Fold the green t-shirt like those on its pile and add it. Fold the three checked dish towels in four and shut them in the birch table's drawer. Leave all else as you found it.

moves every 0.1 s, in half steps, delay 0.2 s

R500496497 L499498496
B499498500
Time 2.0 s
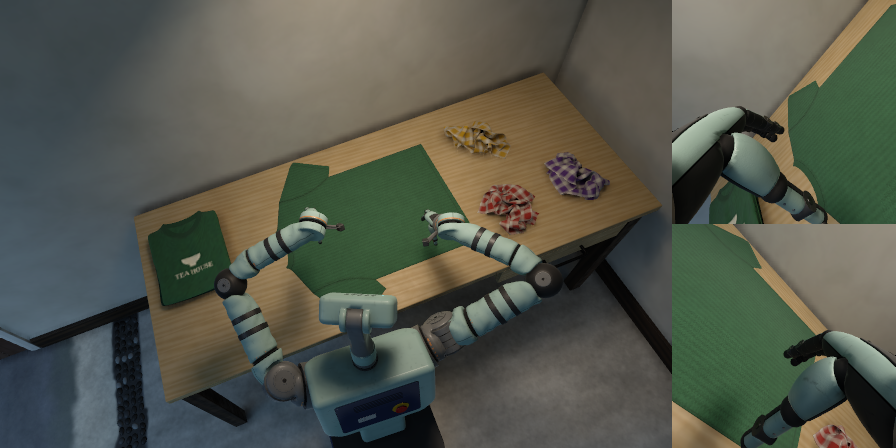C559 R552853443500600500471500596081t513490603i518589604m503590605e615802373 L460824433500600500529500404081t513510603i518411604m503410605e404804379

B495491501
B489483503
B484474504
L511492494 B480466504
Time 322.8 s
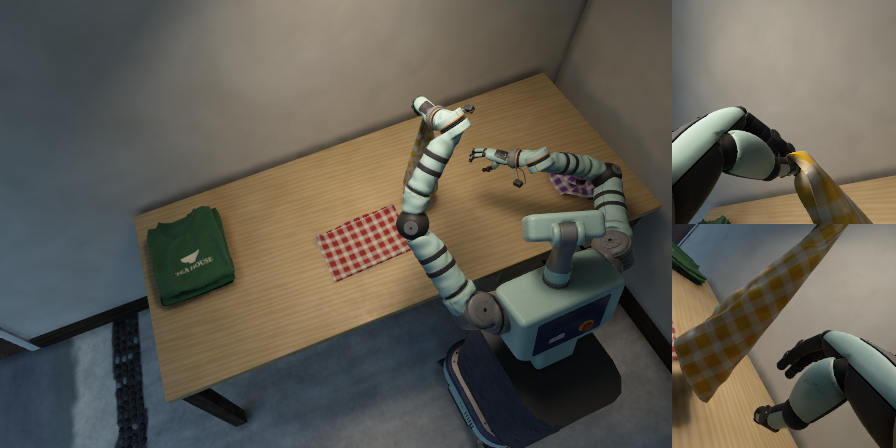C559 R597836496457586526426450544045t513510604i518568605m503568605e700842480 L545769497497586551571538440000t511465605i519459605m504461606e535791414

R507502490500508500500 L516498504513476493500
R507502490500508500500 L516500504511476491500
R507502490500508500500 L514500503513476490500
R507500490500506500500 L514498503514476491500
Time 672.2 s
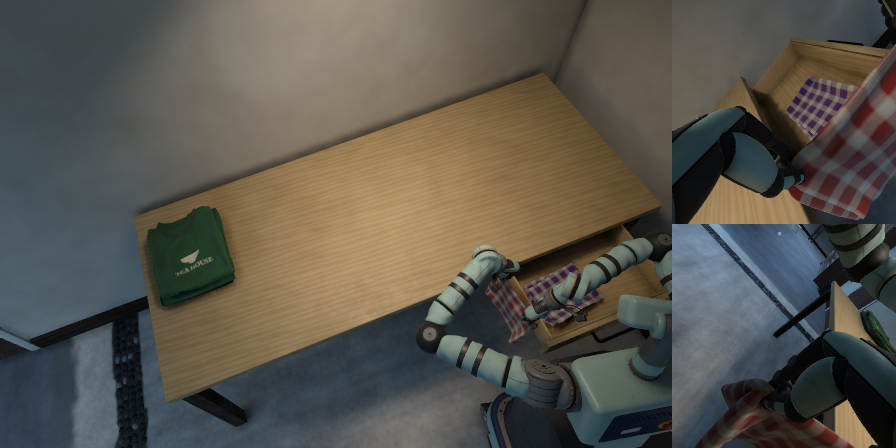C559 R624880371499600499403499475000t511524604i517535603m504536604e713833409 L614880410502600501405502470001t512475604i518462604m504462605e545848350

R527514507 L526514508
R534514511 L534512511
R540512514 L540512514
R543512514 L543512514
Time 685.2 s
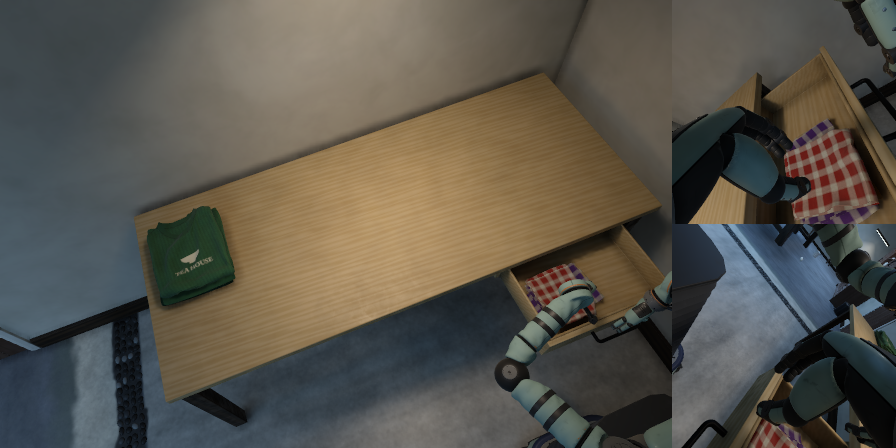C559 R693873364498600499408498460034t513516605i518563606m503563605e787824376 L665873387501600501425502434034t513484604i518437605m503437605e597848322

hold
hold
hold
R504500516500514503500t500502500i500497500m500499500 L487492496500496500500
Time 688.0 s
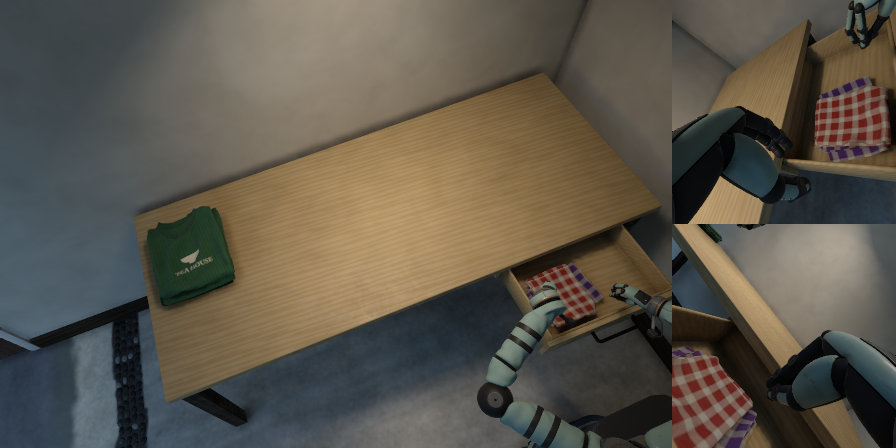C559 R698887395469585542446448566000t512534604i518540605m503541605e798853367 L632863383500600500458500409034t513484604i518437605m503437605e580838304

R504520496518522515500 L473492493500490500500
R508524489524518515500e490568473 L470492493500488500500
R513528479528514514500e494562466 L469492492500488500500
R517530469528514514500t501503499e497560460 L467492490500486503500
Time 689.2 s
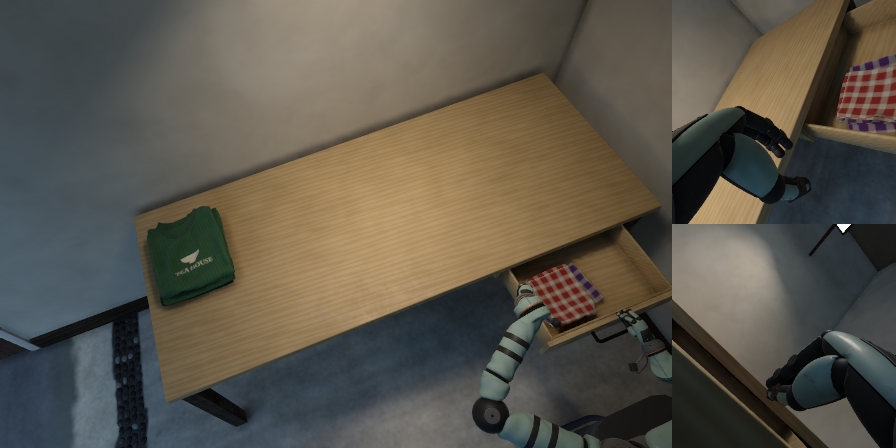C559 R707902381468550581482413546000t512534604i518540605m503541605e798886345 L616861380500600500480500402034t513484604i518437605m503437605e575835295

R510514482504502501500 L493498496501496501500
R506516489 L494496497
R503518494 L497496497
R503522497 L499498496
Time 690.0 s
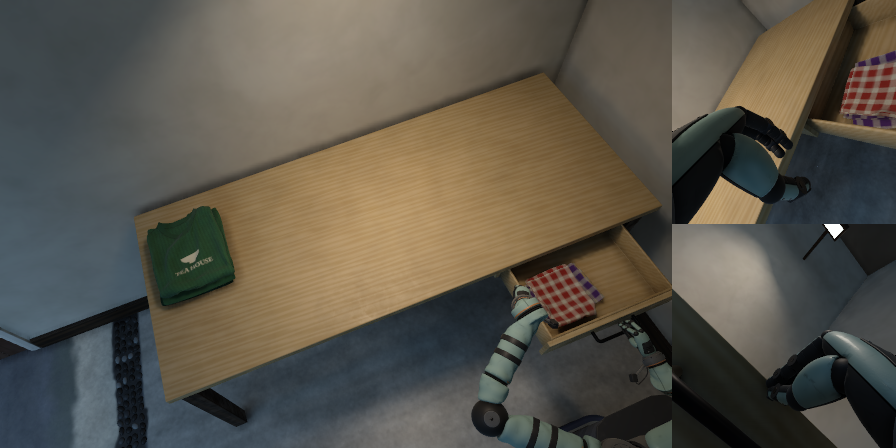C559 R709912376469547583483412544000t512534604i518540605m503541605e798890340 L613861380500600500483500402034t513484604i518437605m503437605e574835293

hold
hold
hold
hold
hold
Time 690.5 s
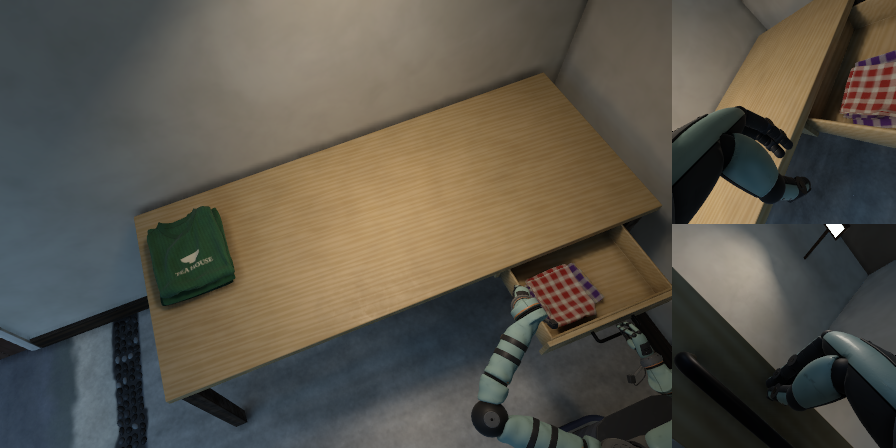C559 R709914376469547582483412544000t512534604i518540605m503541605e797890340 L613861379500600500483500402034t513484604i518437605m503437605e574835293

L503496497
R503498500
hold
Ri500501500
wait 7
R497496503
R497496509
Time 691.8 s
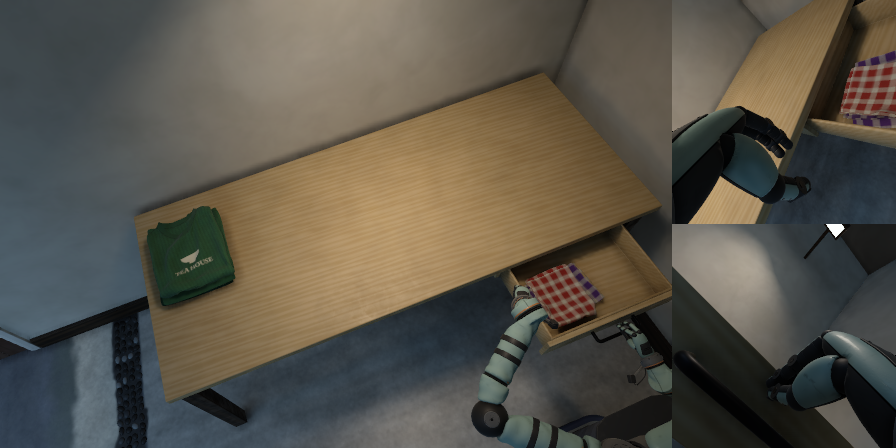C559 R709914376469547582483412544000t512534604i518540605m503541605e797890340 L613861379500600500483500402034t513484604i518437605m503437605e574835293

R497498511t500503498e493496513
R497498511e492496514
R496498513
R494496514i500501500
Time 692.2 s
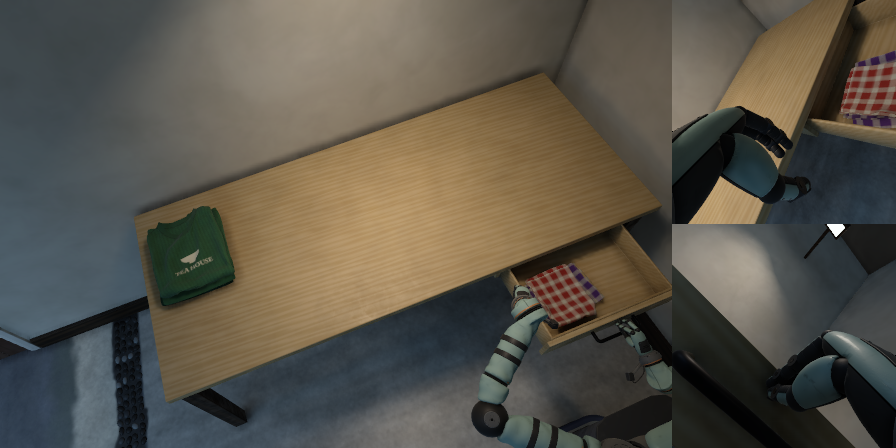C559 R708914379469547582483412544000t511533604i518540605m503541604e796890342 L613861379500600500483500402034t513484604i518437605m503437605e574834293

R493496516
R492498523
R490500530
R489500534i501505502
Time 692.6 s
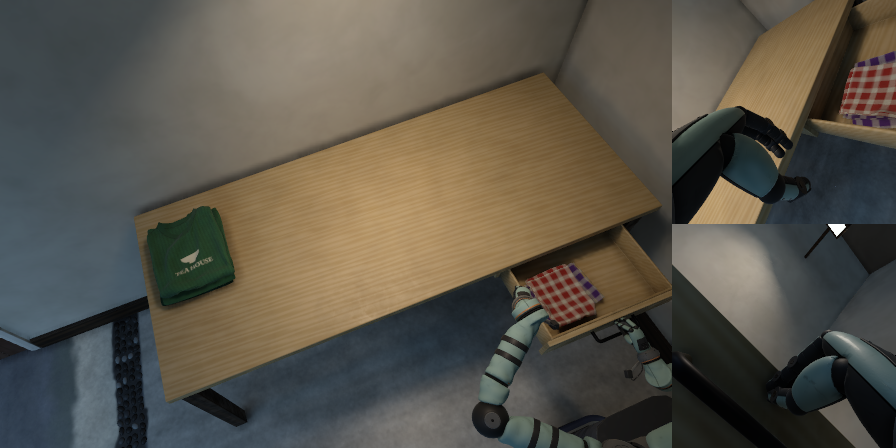C559 R708913381469547582483412544000t511531604i517536603m504538603e795889343 L614861379500600501483500402034t513484604i518437605m503437605e574835293

R488500535
R486500537t501505499
R486500540i502505501e482494524
R485500544e480494526
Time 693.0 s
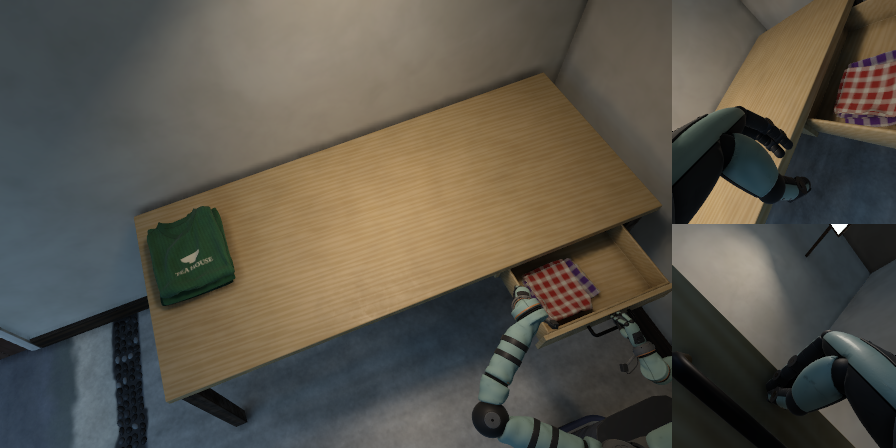C559 R705913388469547582483412544000t511531604i518537604m504538603e793889345 L613861379500600500483500402034t513484604i518437605m503437605e574835294

R483500545e480494523
R482500547i501506501e479494521
R482500550e478494523
R482500550t500504498e476494524
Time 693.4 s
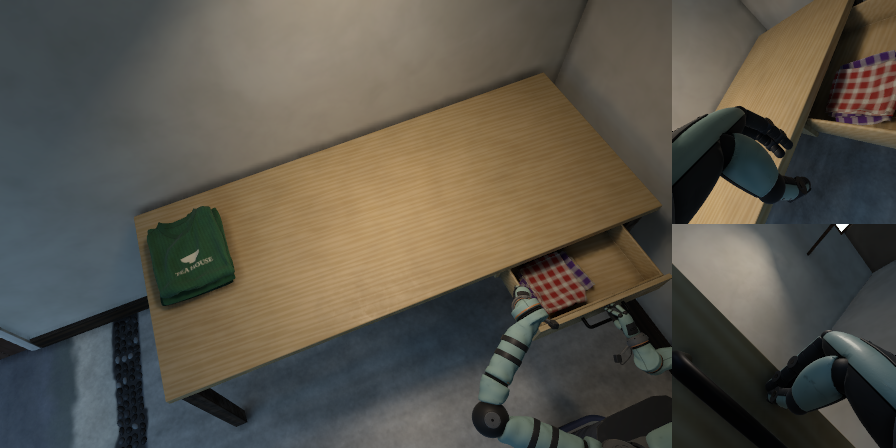C559 R702913395469547583483412544000t511531604i518536603m504538603e790888350 L613861379500600500483500402034t513484604i518437605m503437605e574835294

R481500551e476494524
R481500554i502506502e475494523
R481500554e473494524
R482500552500500500500i502507502e473492524
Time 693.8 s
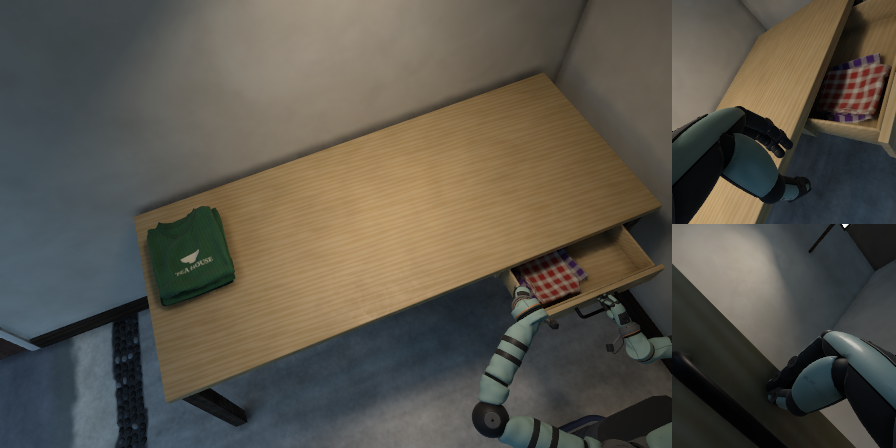C559 R699913404469547583483412544000t510531604i518536603m504538603e786887354 L613861379500600500483500402034t513484604i518437605m503437605e574835294

R482500552i502507502
R481498554i502507502
R481498551i502507502
R482498550i502507502
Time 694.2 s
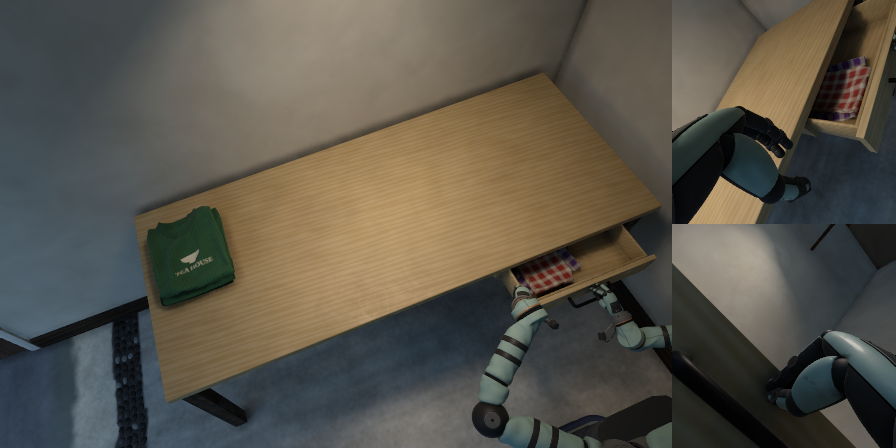C559 R695913414469547583483412544000t510531604i518536603m504538603e781885358 L613861379500600500483500402034t513484604i518437605m503437605e574835294

R482498550i502507502
R482500550t500504499e468490521
R482500547e468488521
R485498544e470490519
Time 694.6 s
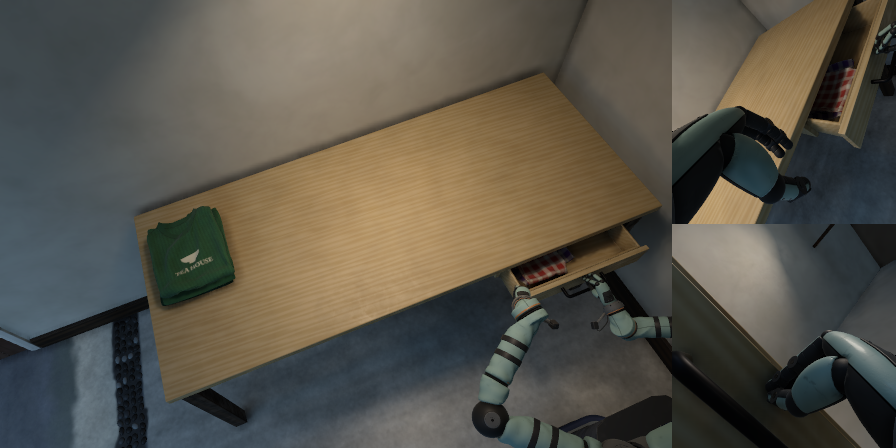C559 R691913424469547583483412544000t510531604i518536603m504538603e776884362 L613861379500600500483500402034t513484604i518437605m503437605e574835293

R485498541i502508502
R486498540i502508502
R486498537i502508502
R488498533i502508502
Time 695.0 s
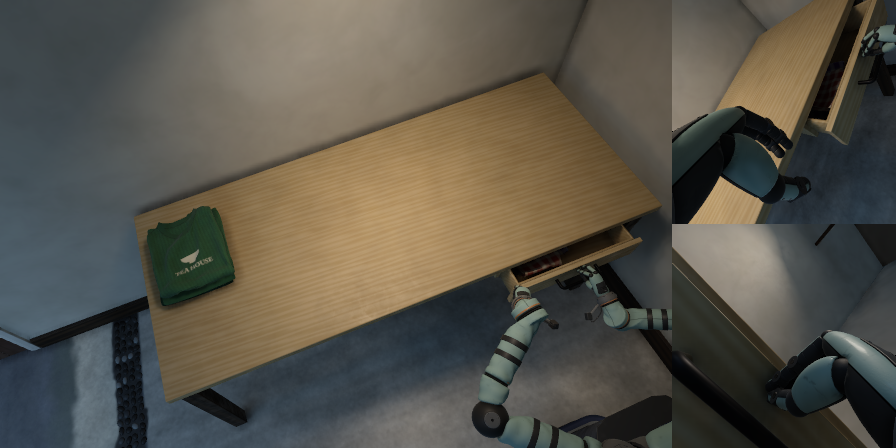C559 R689913431469547583483412544000t510531604i518536603m504538603e771882365 L613861379500600500483500402034t513484604i518437605m503437605e574835293

R490498530i502508502
R490498530i502508502
R490498527i502508502
R492498526t500504499i502508502m500503502
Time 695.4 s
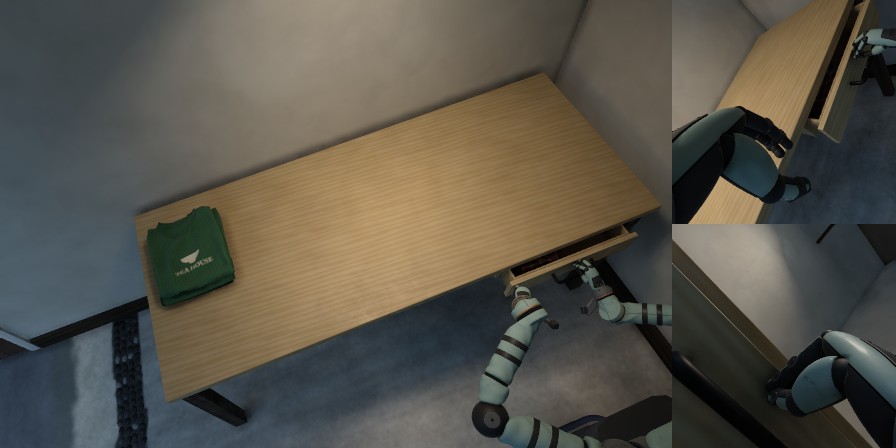C559 R687913437469547583483412544000t510530604i518536603m504538603e767882366 L613861379500600500483500402034t513484604i518437605m503437605e574835293

R492498526i502508502
R492498523i502508502
Ri502508502
R497500509i502508502
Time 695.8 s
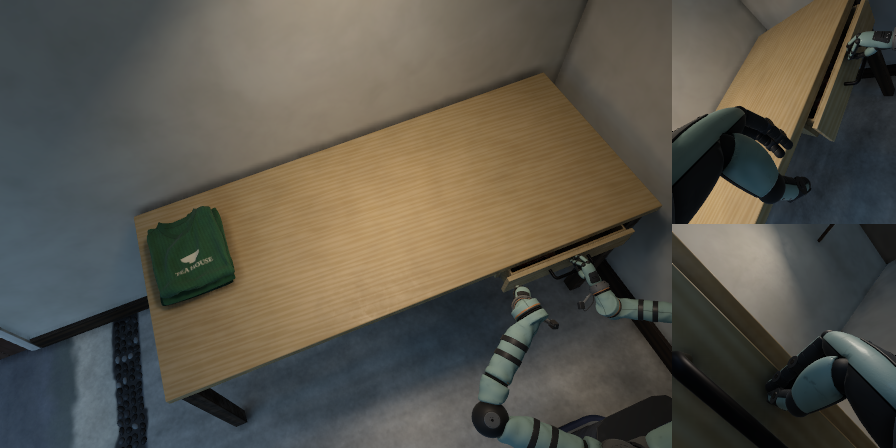C559 R685913440469547583483412544000t510530604i518536603m504538603e764881367 L613861379500600500483500402034t513484604i518437605m503437605e574835293

Ri502508502
Ri502508502
R497498509i502508502
R494498514i502508502
R493498518i503508502
R493498521i503508502
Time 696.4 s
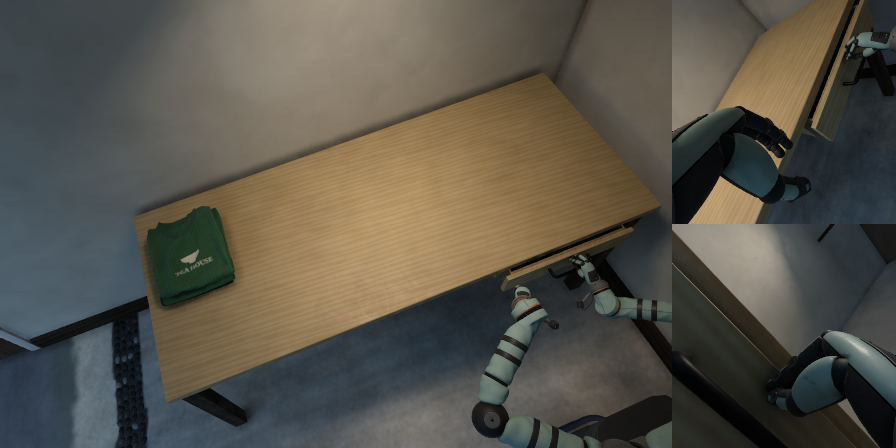C559 R685913441469547583483412544000t510530604i518536603m504538603e763881367 L613861379500600500483500402034t513484604i518437605m503437605e574835293

R493498521i502508502
R492500523i502508502e475490509
R492500523
R493498521i502508502
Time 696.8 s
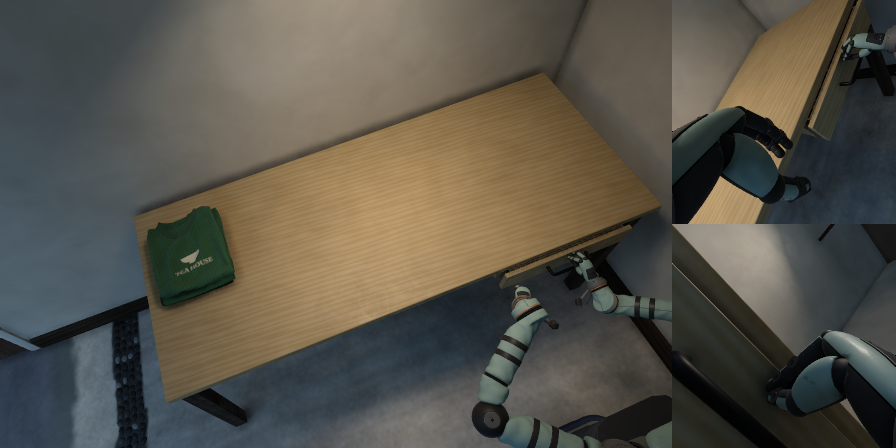C559 R684913444469547583483412544000t510530604i518536603m504537603e760880368 L613861379500600500483500402034t513484604i518437605m503437605e574835293

R492498520i502508502
R493498521t500503499i503508502
R493498518i503508502
R494498514i502508502
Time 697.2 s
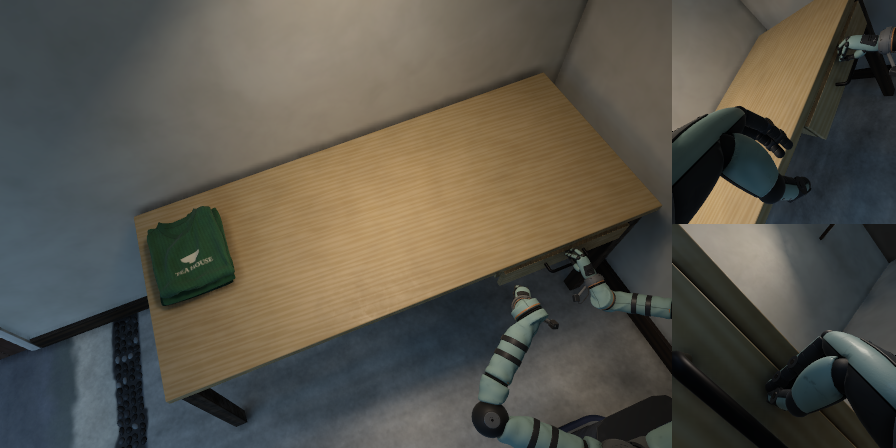C559 R683913447469547583483412544000t510530604i518536603m504538603e757879369 L613861379500600500483500402034t513484604i518437605m503437605e574835293

Ri502509502
Ri502509502
Ri503508502
Ri503508502
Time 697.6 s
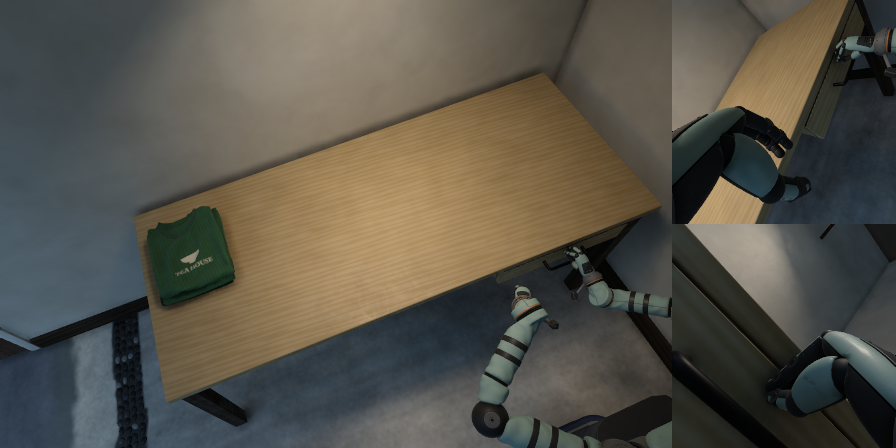C559 R682913449469547583483412544000t510530604i518536603m504537603e756879369 L613861379500600500483500402034t513484604i518437605m503437605e574835293

R496498513
R494500517i502509502
Ri502509502
R496500510i503509502
Ri503509502
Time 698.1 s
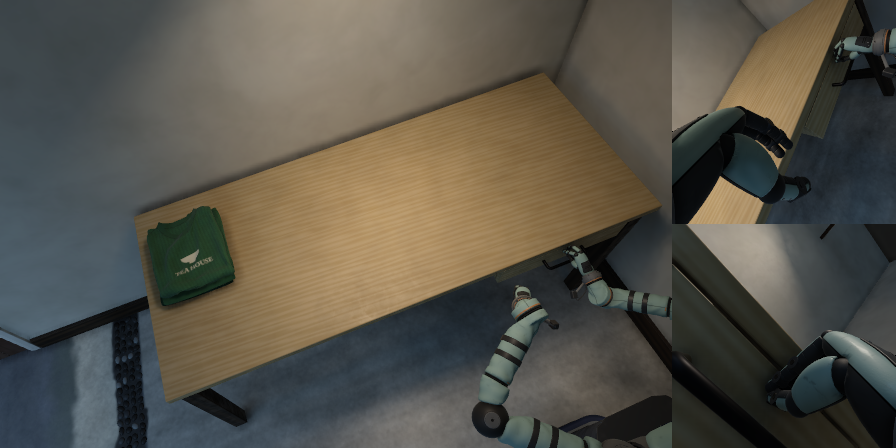C559 R682913450469547583483412544000t510530604i518535603m504537603e755879369 L613861379500600501483500402034t513484604i518437605m503437605e574835293

Ri503509502
Ri503509502
R494500514i503509502m499505502
R493500518t500504498i503510502
hold
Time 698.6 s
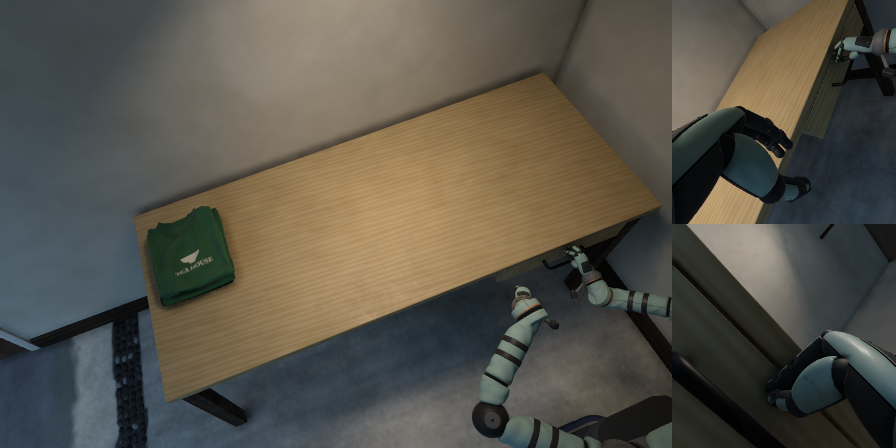C559 R682913450469547583484412544000t510529604i518534602m504536602e755879369 L613861379500600500483500402034t513484604i518437605m503437605e574835293

Ri503511503
Rt500504499
hold
R497502514t500503499i503508504m499508504 Lt500503500i500497500m500497500
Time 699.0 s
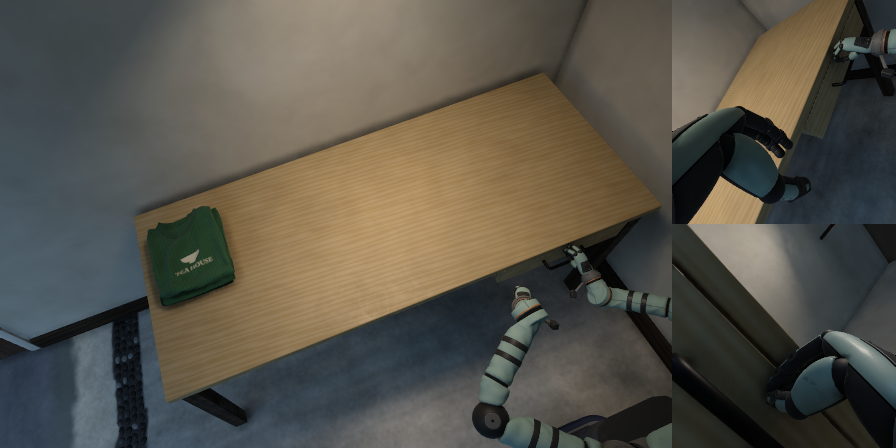C559 R681913450469546583484411543000t510529603i518535601m504534601e754879369 L613861379500600501483500402034t513484604i518437605m503437605e574835294

R500500506t499492502i504517507m498517507 Lt500508500i500492500m500491500
R504498496t499473503i504540507m498540508 Lt500514500i500487500m500486500
R507494487t499461498i503550503m497552504 L501498499t500517500i500484500m500484500
R508486480t501466495i501552499m499546502 L503496494t500516500i500485500m500483500
R511478474500500500500t502473493i501548494m500543498 L503496491501496499500t500514499i500489500m500486500
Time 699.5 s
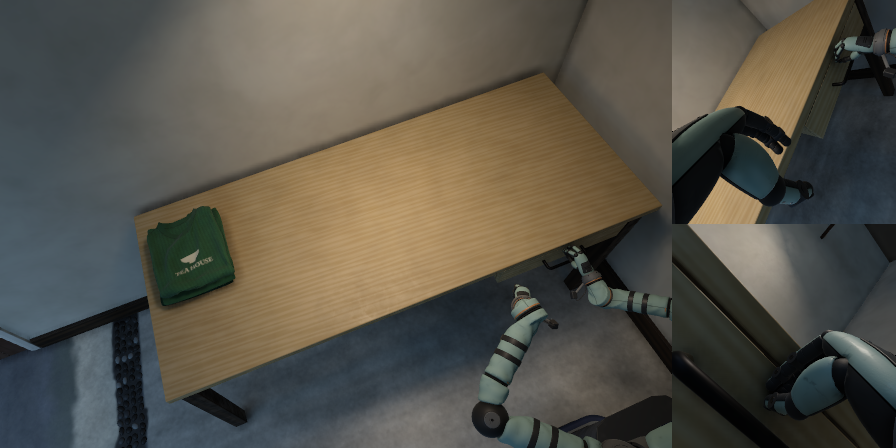C559 R682915448469548582483412545020t509513607i519544606m503547605e758880369 L613861379500600500483500402055t512494605i518427605m503427606e574835293

R511478469497500497500t503469492i499543490m501538497e534490503 L500498492501494499500i500493499
R515468456494500497500t503464491i499545486m502536495e542486503 L500492486503494500500i500496499
R518474453491500497500i498522490m502524493e542490500 L500494486504494501500
R518470456490498496500t500498500i500499501m500500499 L497496489506492500500
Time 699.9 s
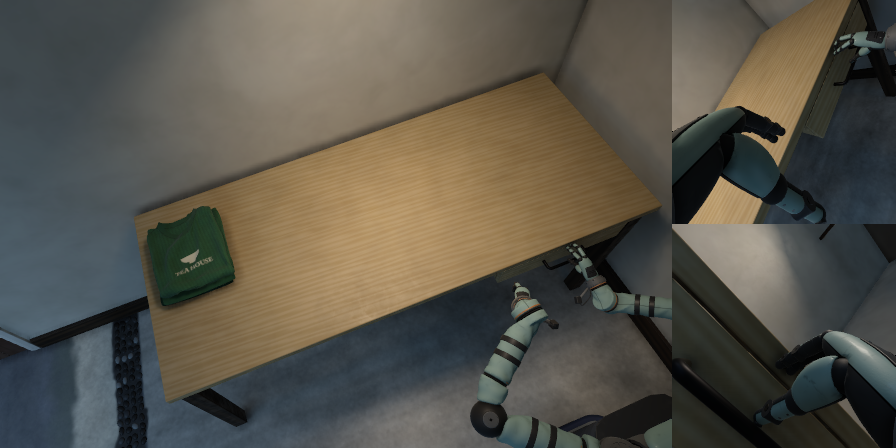C559 R684910442469549582483413545081t512493604i519590604m503590605e766878369 L613861378500600501486501401081t512510603i518413605m503411606e573834291

R515468459486496494500t499506502i501488506m499490503 L496496487504490499500
R517460460480494492500t499507503i501488506m499488504 L494496486504490499500
R515456462477492489500m500493502 L496496484506490500500
R511450463476490487500i500497501 L496494487507488501500
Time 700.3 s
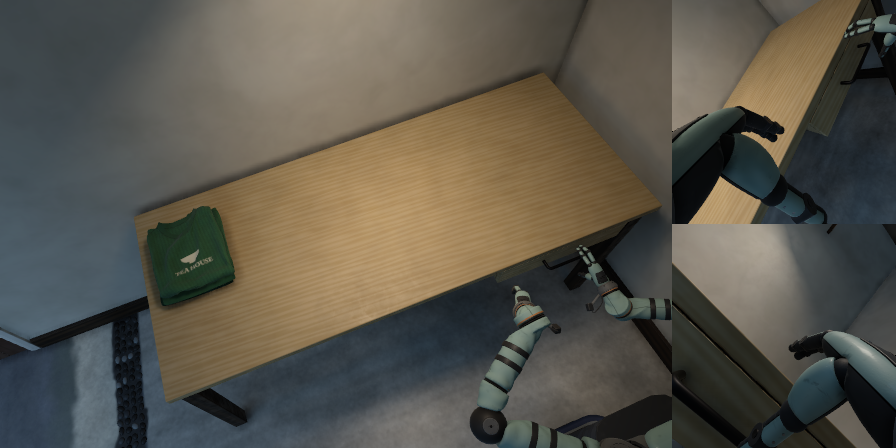C559 R688905432470558576479418553081t513485602i518594602m504595604e777874369 L612861376501600505492505400081t512510603i518411604m503410606e572833288

R511448463473490487500t500502501e533438518 L496494487506488500500
R511444466473490487500e527430518 L494496486506488500500
R510440467473490487500e523428517 L493496484506490500500
R508436466473490487500e518426515 L493494484506490500500
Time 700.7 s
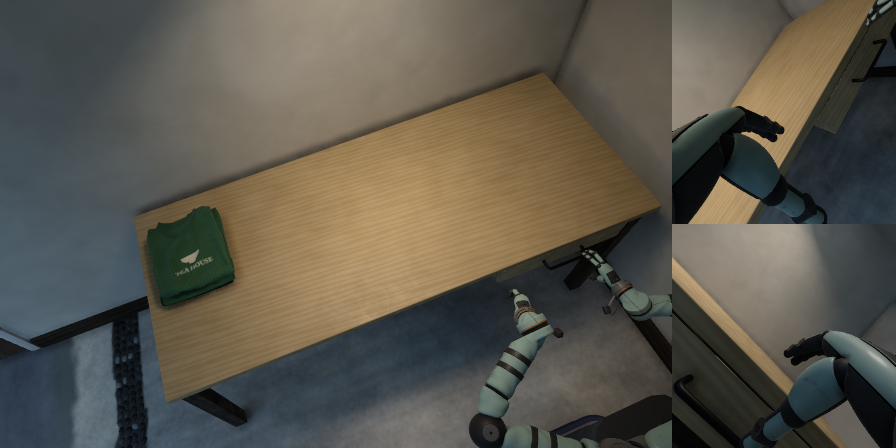C559 R691895424471574561467432566081t512489603i518589604m504590605e785861372 L611860373500600509501509400081t512511603i518411604m503410606e571832284

R507438467474490489500 L494496486506490500500
R504458482484494493500 L496496490504492501500
R503484494
R503498500499500499500 L501498499500500500500
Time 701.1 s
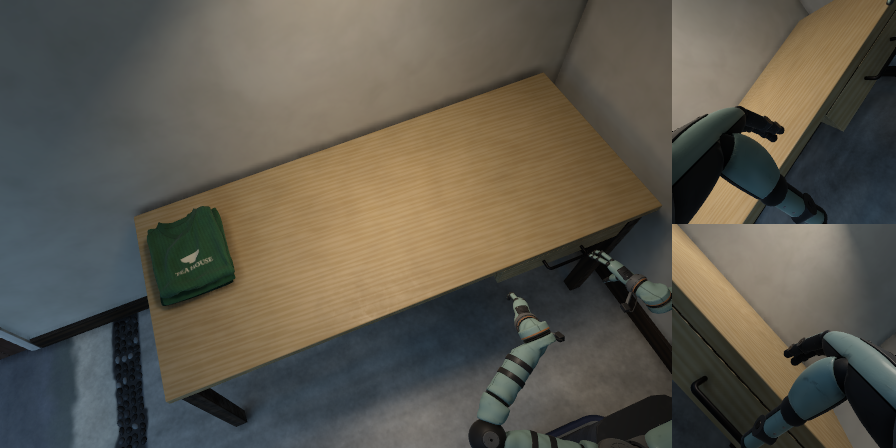C559 R692883417474586545457448574081t512489603i518589604m504590605e788847374 L609860371499599514508514401081t512511603i518411604m503410606e570832280

hold
hold
hold
hold
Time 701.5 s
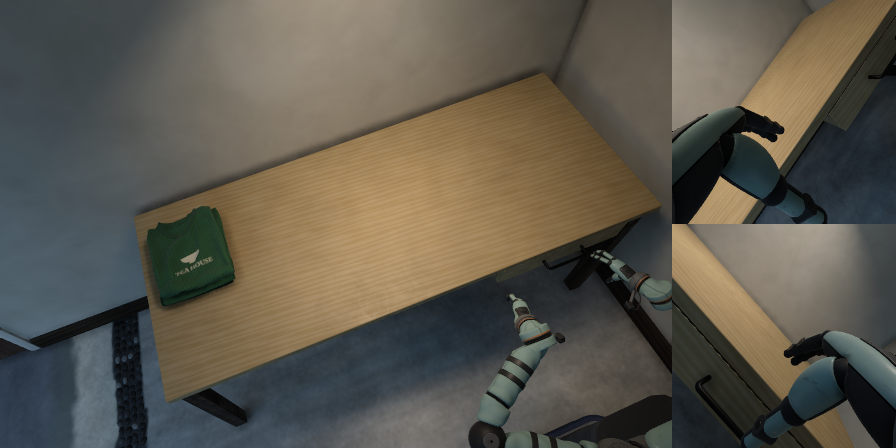C559 R693882417475587543456450575081t512489603i518589604m504590605e788847374 L609860370499599514509514401081t512511603i518411604m503410606e570832280

hold
hold
hold
hold
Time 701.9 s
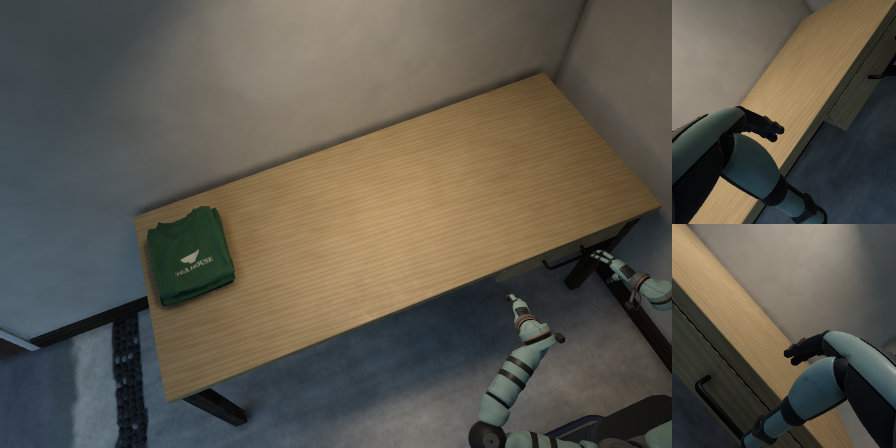C559 R693882417475587543456450575081t512489603i518589604m504590605e788847374 L609860370499599514509514401081t512511603i518411604m503410606e570832280

hold
hold
hold
hold
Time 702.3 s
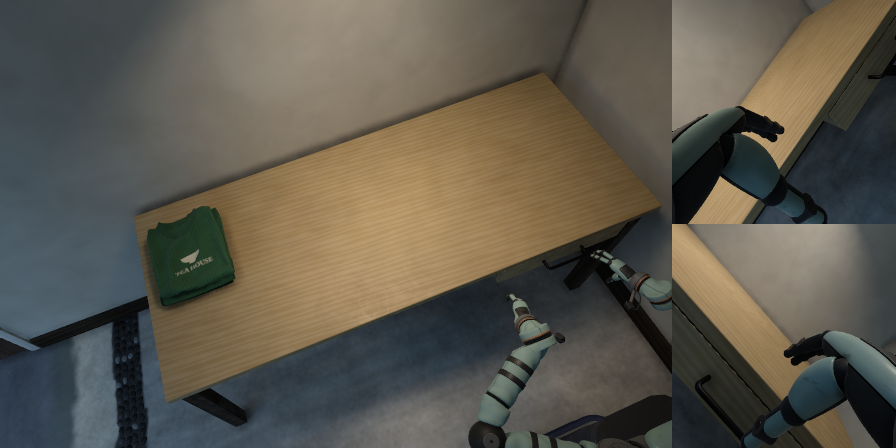C559 R693882417475587543456450575081t512489603i518589604m504590605e788847374 L609860370499599514509514401081t512511603i518411604m503410606e570832280

done
